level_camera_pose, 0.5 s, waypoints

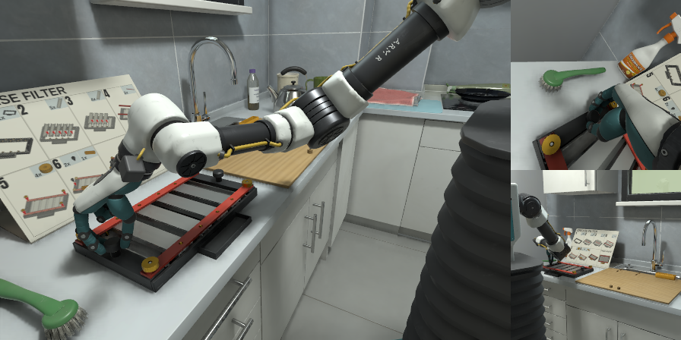R -248 309 383, 0 100 0, -99 0 -13, 19, tips 15 29 124, 25 63 125, 7 63 125, -10 43 56, -22 42 51. Base. Camera 359, -1 43 91, 100 2 0
R438577346500600500401500487019t500500500i500500500m500500500r500500500l500500500 B500500500

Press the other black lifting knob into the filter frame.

R438576346500600500401500487006t500503499i499499500m500499499r500499500
